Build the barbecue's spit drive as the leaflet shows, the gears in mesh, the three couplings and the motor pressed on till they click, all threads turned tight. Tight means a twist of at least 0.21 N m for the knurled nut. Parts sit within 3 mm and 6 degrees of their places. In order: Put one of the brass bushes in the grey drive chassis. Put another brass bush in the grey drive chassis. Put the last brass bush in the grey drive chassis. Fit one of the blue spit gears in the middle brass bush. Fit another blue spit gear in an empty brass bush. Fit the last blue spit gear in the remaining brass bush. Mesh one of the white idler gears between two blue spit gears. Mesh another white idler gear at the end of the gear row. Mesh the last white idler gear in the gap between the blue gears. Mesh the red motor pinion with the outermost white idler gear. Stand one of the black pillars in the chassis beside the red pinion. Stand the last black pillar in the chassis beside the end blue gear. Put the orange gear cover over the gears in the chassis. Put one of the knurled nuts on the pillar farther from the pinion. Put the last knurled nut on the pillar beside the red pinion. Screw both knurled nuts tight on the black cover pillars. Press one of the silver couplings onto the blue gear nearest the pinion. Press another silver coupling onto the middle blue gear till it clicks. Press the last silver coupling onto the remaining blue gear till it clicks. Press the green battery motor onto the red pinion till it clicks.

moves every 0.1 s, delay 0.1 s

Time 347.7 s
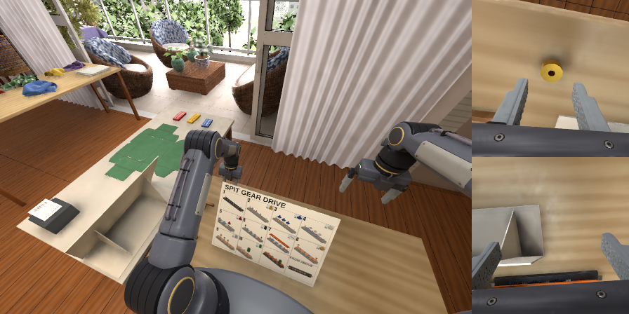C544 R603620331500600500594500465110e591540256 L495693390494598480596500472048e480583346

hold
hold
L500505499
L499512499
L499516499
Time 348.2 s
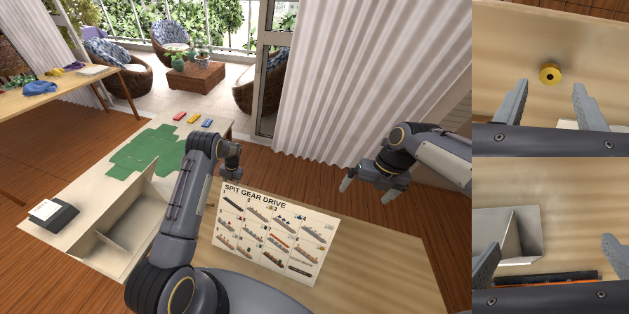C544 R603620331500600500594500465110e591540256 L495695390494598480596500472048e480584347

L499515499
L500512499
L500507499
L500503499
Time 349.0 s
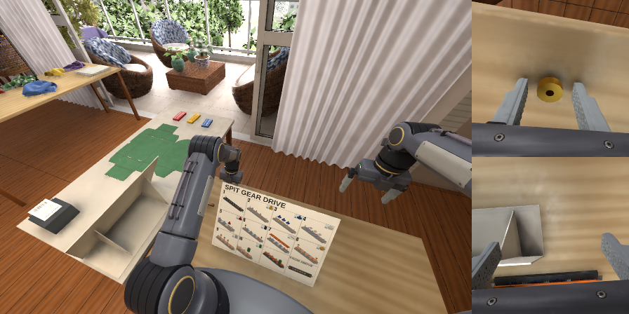C544 R603620331500600500594500465110e591540256 L495701390494598480596500471048e481588348

L499499499500500500460
hold
L499499499500500500460
L500499499500500500472
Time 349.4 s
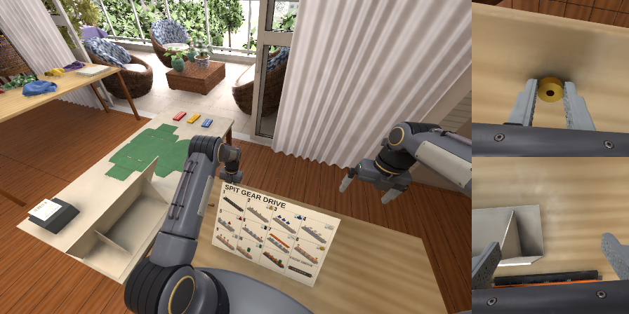C544 R603620331500600500594500465110e591540256 L495701390494598480596500471027e481588348

hold
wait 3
L500490499
L500479499
L500467499
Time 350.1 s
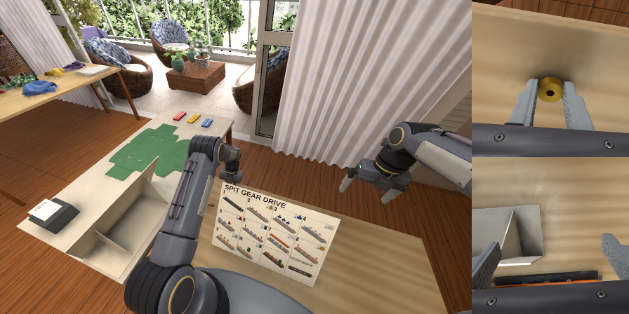C545 R603620331500600500594500465110e591540256 L495698390494598480596500471027e480585347

L500460496
L502453493
L503447490500500500500
L505445486
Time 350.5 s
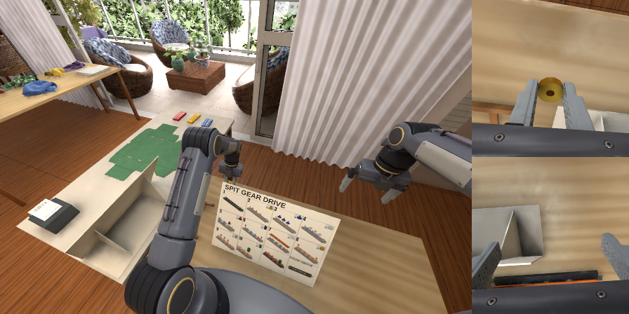C545 R603620331500600500594500465110e591540256 L496681388494598480596500471027e478572341

L506446483
L508448479
L508450476
L510451472
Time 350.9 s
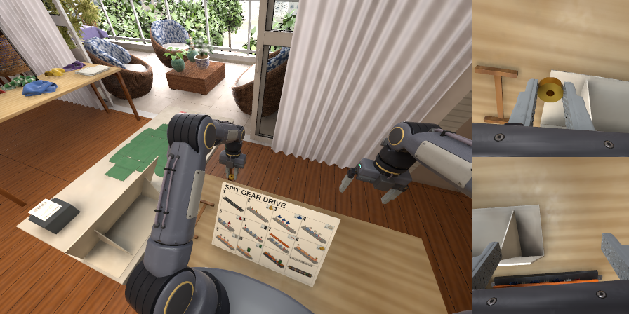C544 R603620331500600500594500465110e591540256 L498659381494598481596500471027e476557330

L511455469
L513458466
L514460463
L515464460
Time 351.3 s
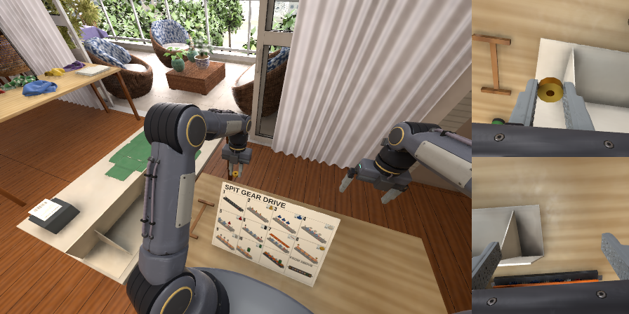C544 R603620331500600500594500465110e591540256 L504641368494598481596500471027e472545317

L516468457
L517472455
L517477453
L519482450
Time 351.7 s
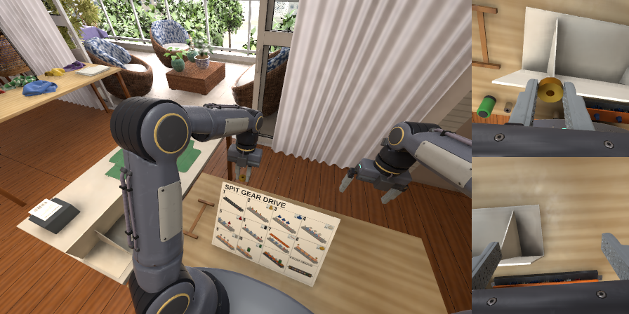C544 R603620331500600500594500465110e591540256 L511628350494598481596500471027e468537305

L519488449
L519495449
L519503449
L518513451
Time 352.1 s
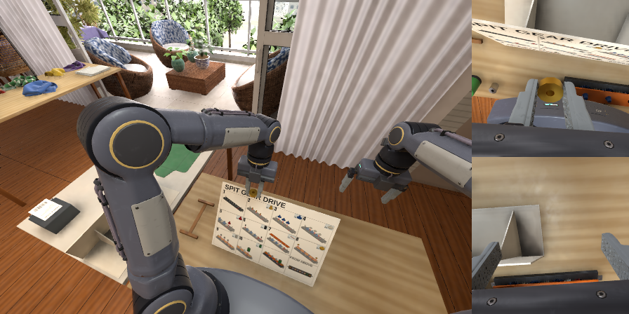C544 R603620331500600500594500465110e591540256 L519624329494598481596500471027e466534297

L517521454
L515531459
L513539466
L510545473e530505503
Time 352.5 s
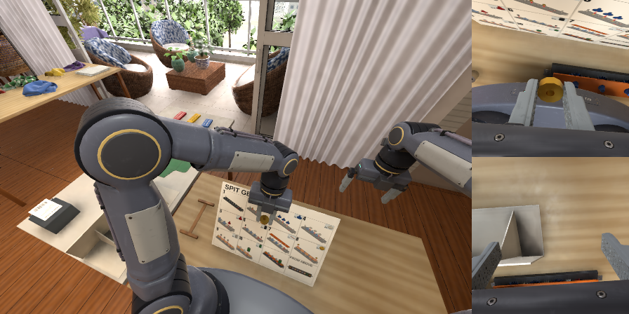C544 R603620331500600500594500465110e591540256 L526635311494598480596500471027e472534296

L507547480
L503545487
L501539493
L500531497
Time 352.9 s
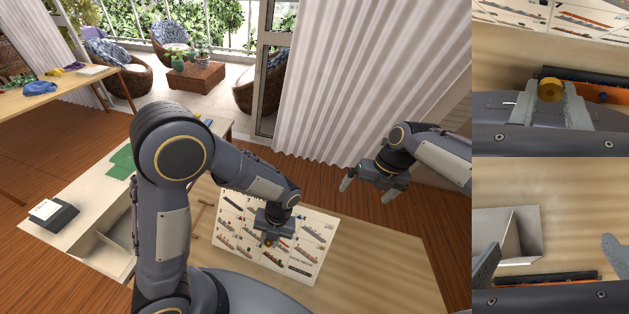C544 R603620331500600500594500465110e591540256 L529654304494598480596500471027e485538299

L500523498
L500512499
hold
hold
